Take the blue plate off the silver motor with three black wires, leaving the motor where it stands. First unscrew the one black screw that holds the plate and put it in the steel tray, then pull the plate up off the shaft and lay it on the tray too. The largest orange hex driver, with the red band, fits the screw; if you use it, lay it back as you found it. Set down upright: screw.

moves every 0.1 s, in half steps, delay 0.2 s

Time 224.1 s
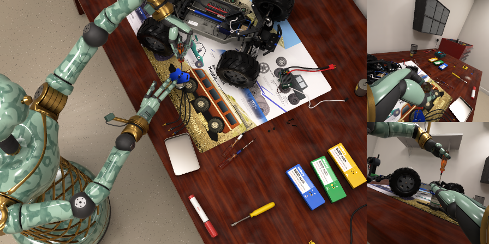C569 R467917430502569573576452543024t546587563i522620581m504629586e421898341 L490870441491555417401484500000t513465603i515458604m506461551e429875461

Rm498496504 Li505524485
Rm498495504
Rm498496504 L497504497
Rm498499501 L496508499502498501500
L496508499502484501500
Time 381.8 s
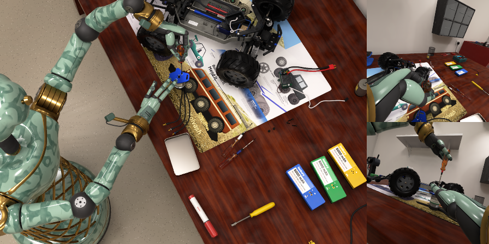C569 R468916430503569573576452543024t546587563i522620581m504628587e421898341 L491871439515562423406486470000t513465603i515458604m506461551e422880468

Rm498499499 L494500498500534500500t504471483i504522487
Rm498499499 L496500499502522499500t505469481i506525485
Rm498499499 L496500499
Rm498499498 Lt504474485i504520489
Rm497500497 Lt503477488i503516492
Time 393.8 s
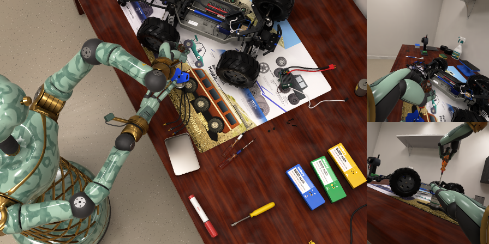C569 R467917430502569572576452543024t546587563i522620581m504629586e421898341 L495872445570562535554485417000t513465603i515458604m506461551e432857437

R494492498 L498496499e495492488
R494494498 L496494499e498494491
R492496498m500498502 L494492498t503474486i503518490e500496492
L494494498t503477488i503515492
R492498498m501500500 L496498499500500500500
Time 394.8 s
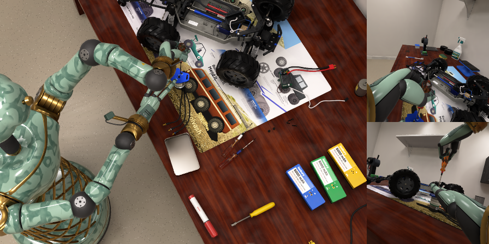C569 R467915431502569572577452543024t546587563i522620581m503627588e421897341 L495871445570562535554485417000t513465603i514457604m506461551e431854435

R480474484e502494480 L505482489507512504500e499492481
R471474469e503498459 L509484482512522510500e494486477
R463476448500504500500e503506438 L509484476515526513500e493488479
R454482433500506500500e499510423 L507486475515526513500
R458488422500506500500e493514423 L510488474515526513500
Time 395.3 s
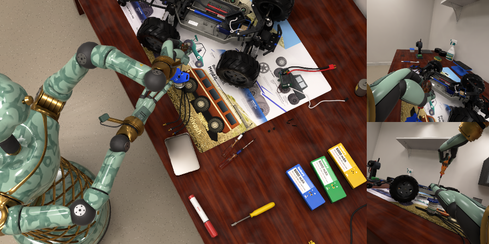C569 R464908425503569572577452543024t546587563i522620581m504629586e421895335 L497866442570564531545493411000t513465603i514457604m506461551e429852432

R466492416500508500500e485512421 L514492473515526513500
R473494411499512502500e478512423 L516496471515526513500
R477496411499514502500 L517500469513526512500
R484498408498516499500 L517504469513526512500
R491500406498520499500 L517506468515526513500
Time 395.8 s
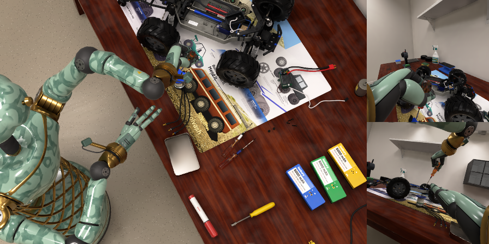C569 R455905402510569572581452534024t546587563i522620581m504629586e418899313 L502864434568569523521511403000t513465603i514457604m506461551e429851428

R495502407499522502500e456508436 L518506466515526513500
R498504410499520502500e452508441 L520508466513526512500
R503502416499520502500e454502450 L522510465514526510500
R506502421499522502500e456500458 L523512463514526510500
R507502423498524499500e458500465 L523512463514526510500
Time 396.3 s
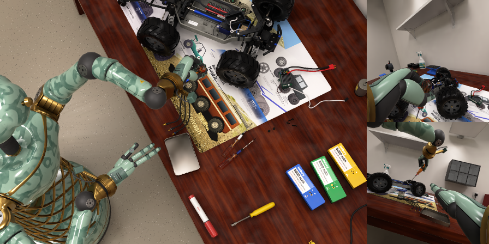C569 R455904377524569569586452518024t546587563i522620581m504629586e407901294 L508867425564575516494526404000t513465603i514457604m506461551e431852425

R509502424498522499500e455500467 L521514462516528511500
R510500428500520500500e458500472 L521514462516528511500
R510500436500520500500e465500478 L521516462514528510500
R508500448499518502500e477500487 L521518462514528510500
R505500462500512500500 L520518460514526508500
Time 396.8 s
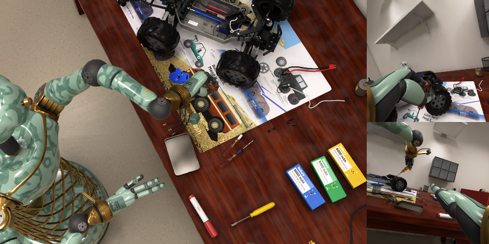C569 R459905355538569562588452500024t546587563i522620581m504629586e394900283 L515871414559580511466537413000t513465603i514457604m506461551e434854421

R501500473498508499500 L518520459514526508500
R500500484498506499500 L517520461514528510500
R500500494 L517520461514528510500
L517520461514528508500
L516522465515528506500t502478489i503517491
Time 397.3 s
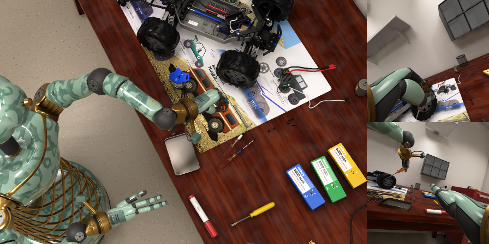C569 R460905347543569558587452492024t546587563i522620581m504629586e389900280 L521876403553584508442543431000t513465603i514457604m506461551e437858416

L516524467515526506500
L515524469517526507500
L516526473517528507500
L516528480515528506500
L517530484515528506500
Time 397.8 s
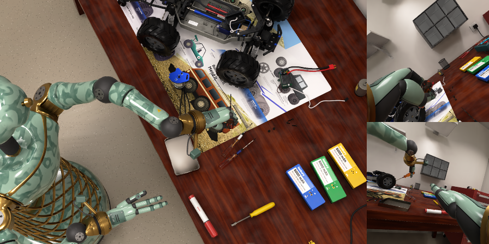C569 R460905347543569558587452492024t546587563i522620581m504629586e388900280 L527883393549587508423547456000t512465603i515458604m506461552e440862412

L517532490517526507500
L519532497517526507500
L519534505517526505500
L519536514517526505500
L517540521519526505500
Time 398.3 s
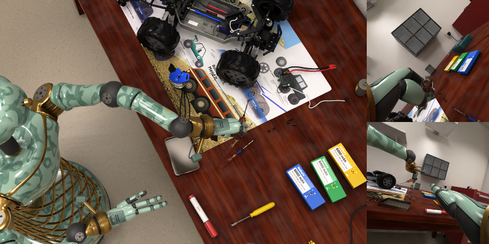C569 R460905347543569558587452492024t546587563i522620581m504629586e388900280 L533892389545589510412546486000t512465603i515458604m506461552e444868411

L517542530519524505500
L512542539521524506500
L507542548521524506500
L501540556521524508500
L495538561523522508500
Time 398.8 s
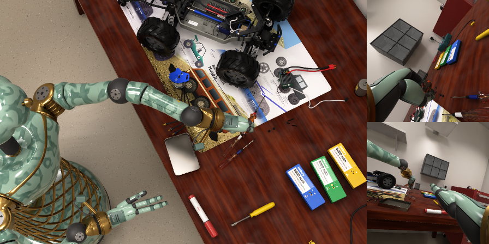C569 R460905347543569558587452492024t546587563i522620581m504629586e388900280 L538903397543589516410540516000t512465603i515458604m506461552e448875417

L490534559521522508500t503478489
L482530555518524509500
L477526552516526509500e495522555
L475522545515526506500e494520550
L482512526510516503500t504478489
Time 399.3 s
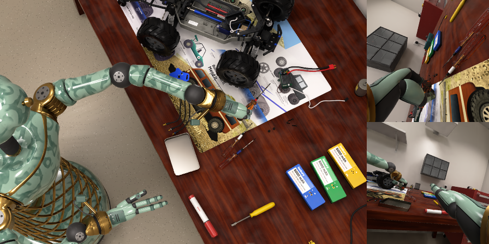C569 R460905347543569558587452492024t546587563i522620581m504629586e388900280 L537913413540589523414527543000t513465603i515458604m506461552e448878430

L490502506
hold
hold
hold
hold
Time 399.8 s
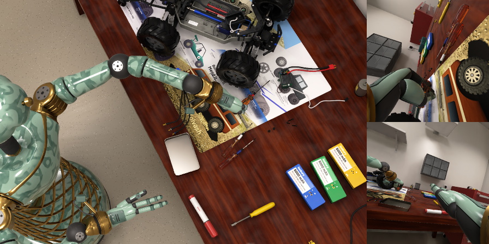C569 R460905347543569558587452492024t546587563i522620581m504629586e388900280 L535916418540588524418523553000t513465603i515458604m506461552e446880438

R498500501 L494498500
R499500502 L494498500
L494498500
R500500500
hold
hold
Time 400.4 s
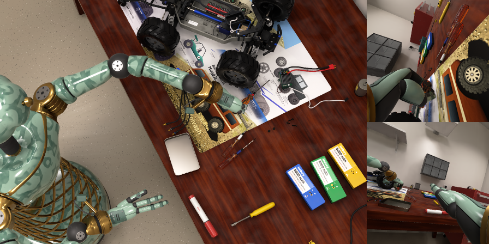C569 R461905347543569558587452492024t546587563i522620581m504629586e389900280 L535915419540588524418523552000t513465603i515458604m506461552e446880438

L494504498
L494508498
L496508499
L496506499
hold
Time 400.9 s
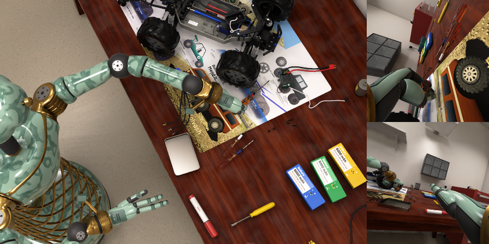C569 R461905347543569558587452492024t546587563i522620581m504629586e389900280 L535917419540588524418523552000t513465603i515458604m506461552e446880439

Lt502483492i501513494
Lt501494498i500504498
Lt500501500i500499500m500500501
Lt500502500i499498500m500499500
Lm500499500
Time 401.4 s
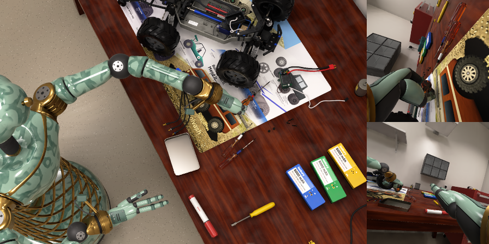C569 R461905347543569558587452492024t546587563i522620581m504629586e389900280 L535917419540588524418523552000t513465603i516457604m506461552e446881438

Lm500501500
Lt500503500i499498500m500501501
Li500498500
Lt500504501i500498500
hold
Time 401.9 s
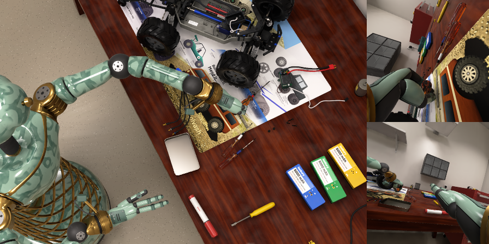C569 R461905347543569558587452492024t546587563i522620581m504629586e389900280 L535917418540588524418523552000t513467603i515454604m506462552e446881438

Lt501507501i500497500m500501501
Lt501509502i499496501m500501504
Lt500512502i498493501m500500505
Lt501512502m500500505
Lt501512502
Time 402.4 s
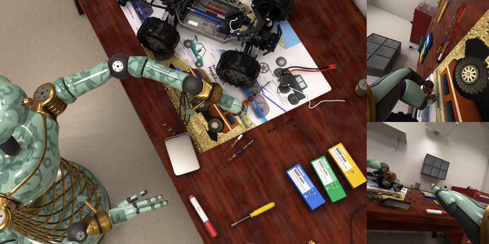C569 R461905347543569558587452492024t546587563i522620581m504629586e389900280 L535917418540588524418523552002t512471603i515450605m506463555e446881438

R498500501 Lt501512501i499498500m500500502
Lt502513501i500497500m500500502
L495506503t502513501
Lt503514501i500496500m500500502
Lt503514501
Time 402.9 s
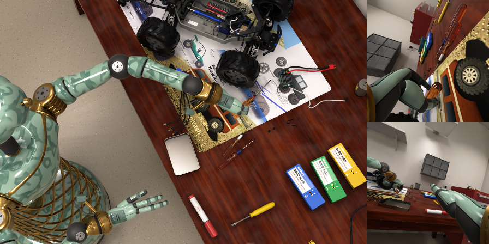C569 R461905347543569558587452492024t546587563i522620581m504629586e389900280 L535917418541588524418523552012t511478603i513444605m506462560e446880438

hold
Lt504513502m500501501
Lt505512502m500501501
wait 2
L495496503t506512501i500499500
L493480502499502502500
L492458500499504504500
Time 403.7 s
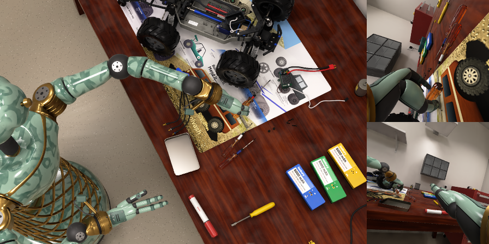C569 R461905347543569558587452492024t546587563i522620581m504629586e389900280 L535916418541588524418523553017t511482604i513441605m506463562e446880438

L487440494496504507500t499496500
L476434495495506511500t497491499
L467436499494510515500t496490499
L459444507493510517500
L450452515493510517500
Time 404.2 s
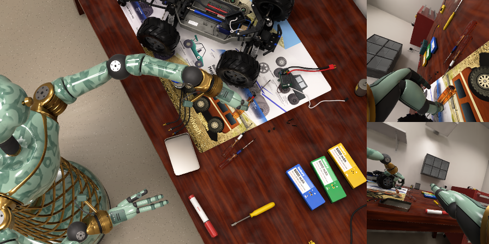C569 R461905347543569558587452492024t546587563i522620581m504629586e389900280 L532904418536591521419519555025t515489605i513440605m506463562e446876436

L442462527493510517500
L435470538493510517500
L429478544493510519500
L426484548493510519500
L428492550493510519500
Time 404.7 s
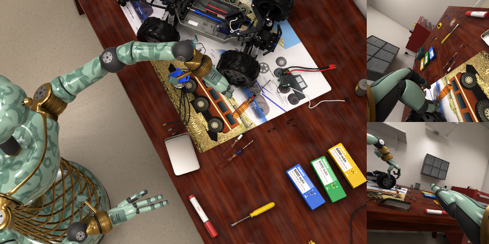C569 R461905347543569558587452492024t546587563i522620581m504629586e389900280 L519892423522597511422511562019t513483604i513440605m506463562e442870440

L429500553495510517500
L434504550495510517500
L441508546496508515500e485518531
L453514541497506512500
L464516533497504510500
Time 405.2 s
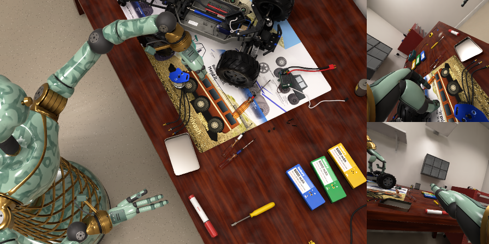C569 R461905347543569558587452492024t546587563i522620581m504629586e389900280 L499890437507600502428503569019t513482604i513440605m506463562e433871454

L479510517
hold
L496500499501500502500
hold
L497500497500500500500
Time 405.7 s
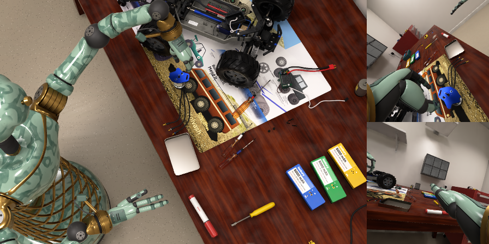C569 R461905347543569558587452492024t546587563i522620581m504629586e389900280 L492892444500600500431501572019t513482604i513440605m506463562e430874459

hold
hold
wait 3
L498500499
hold
hold
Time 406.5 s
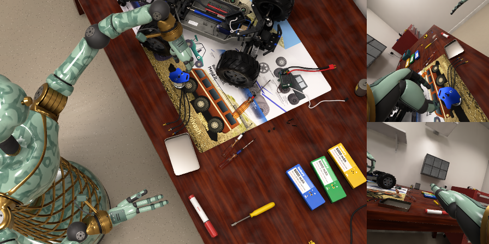C569 R461905347543569558587452492024t546587563i522620581m504629586e389900280 L492892444499600500431500572019t513482604i513440605m506463562e430874459

hold
Li500498500
Lt500506501i499491501
Lt500516501i499481501
Lt500524500i500477499
Lt500523498i500480497
Li501489498
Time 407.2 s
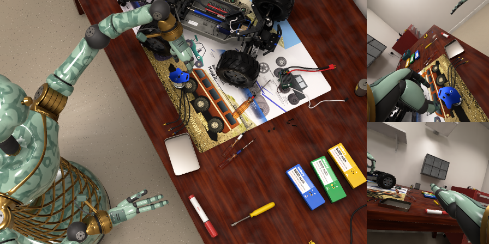C569 R461905347543569558587452492024t546587563i522620581m504629586e389900280 L492892444499600500431500572028t513488605i512431606m506463562e430874459

hold
hold
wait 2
L497502497t500493501i499507501
L497506497t501489498i500511497
L496508499t500487493i500514490
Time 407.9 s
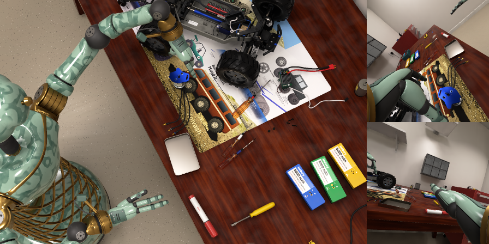C569 R461905347543569558587452492024t546587563i522620581m504629586e389900280 L492892444499600500431500572061t512511603i513411604m506463562e430874459

L496510499t500487488i500513487
L497510497t500489489i500510490
L497510497t501488492i501510495
L495512496t501489496i501510498
L494512498i502512500
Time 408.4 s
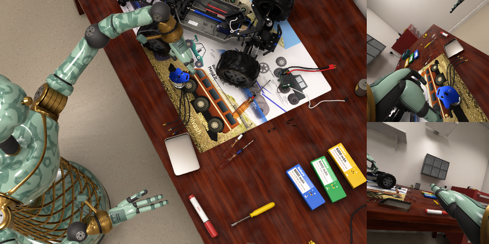C569 R461905347543569558587452492024t546587563i522620581m504629586e389900280 L492895444499600500431500572033t513492594i513431593m506463562e430875460

L496510499501500498500t501490500i501505500
L497512497i501505500
L497512497t499503500i500501499
L496510499t499504500i500502500
L496510499t500500499
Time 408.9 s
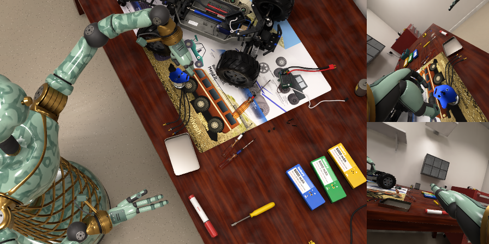C569 R461905347543569558587452492024t546587563i522620581m504629586e389900280 L492898443500600500431500572012t514478591i515443592m506463562e429878462

L497510497t501497500
L497510497t501496500
L496510499t500499500i500502500
L496508499t500498499i500504499m500500498
L497506497t500500499i500501500m499500500
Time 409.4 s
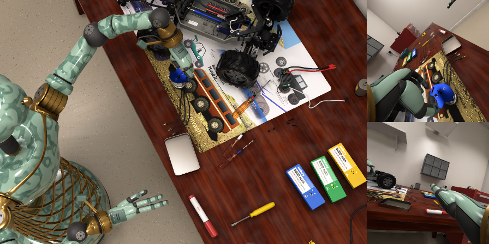C569 R461905347543569558587452492024t546587563i522620581m504629586e389900280 L492901443500600500431500572012t514478591i515445592m506463562e428879463

L497504497t500499500i500499500m500500501
L496504499
Lm500500501
Lt500499500
L497500497
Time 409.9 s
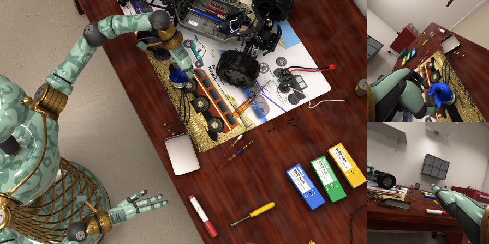C569 R461905347543569558587452492024t546587563i522620581m504629586e389900280 L492903443500600500431500572009t514477590i515446591m505463562e427881464

hold
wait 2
L496504501495500496500t500499500i500501500
L496508501492500492500t500497499i500503499m500500498
L496508499492500492500t500499500i500501500m500500499
L496506499493500494500t500497499i500503499m500500499
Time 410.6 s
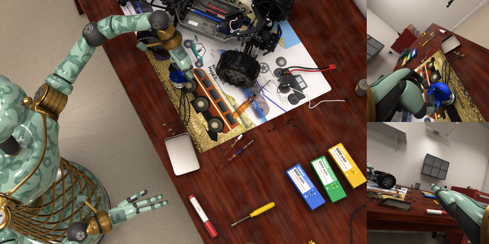C569 R461905347543569558587452492024t546587563i522620581m504629586e389900280 L492904443502600498431503572008t514475590i515446591m505464562e427881465

L496506499497500497500t500499501i500501501m500500501
L496506499t500499500i500501500
hold
hold
hold
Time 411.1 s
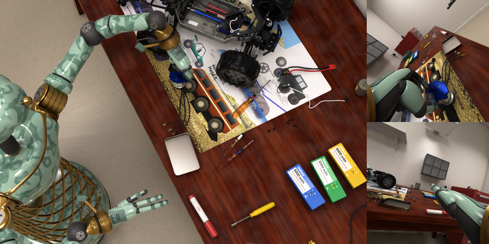C569 R461905347543569558587452492024t546587563i522620581m504629586e389900280 L492906443506600494431509572005t515473590i515448592m505464562e425885467

L498500499504500501500
L498502499505500504500
L496504499
L496504499
hold
Lt500501501
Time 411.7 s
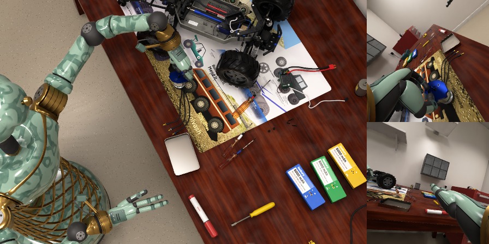C569 R461905347543569558587452492024t546587563i522620581m504629586e389900280 L491907443504600496431506572005t515473590i515448591m505464562e425884467

hold
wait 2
L498502499505500505500
L498502499508500508500t501502502
L496500499507500506500
Li500499501
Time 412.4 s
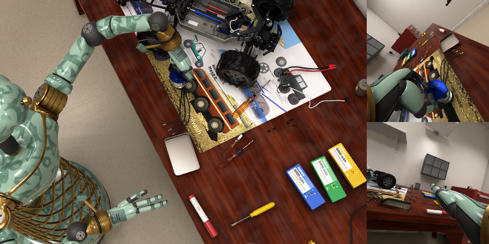C569 R461905347543569558587452492024t546587563i522620581m504629586e389900280 L491907443501600498431502572004t515473590i515448591m505464562e426883466

hold
Lt500502501
hold
hold
L498502499t499496500i500505500
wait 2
Lt500496499i500505500
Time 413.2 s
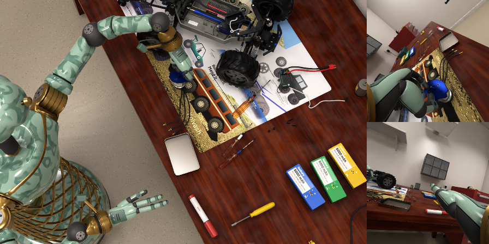C569 R461905347543569558587452492024t546587563i522620581m504629586e389900280 L491907443500600500431500572005t515473591i515448592m505464562e427882465

Lt500497500
Li500504500
Lt500500499i500501499
Lt501499498i501502499m500500498
Lm500500497
Lt501497499i501503499
Li500503499m500500497
Lm500500497
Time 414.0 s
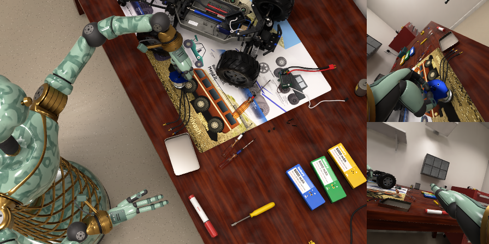C569 R461905347543569558587452492024t546587563i522620581m504629586e389900280 L491907444500600500431500572000t515469590i516454591m505464560e427882465

hold
Lm500500498
hold
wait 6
L498498499
hold
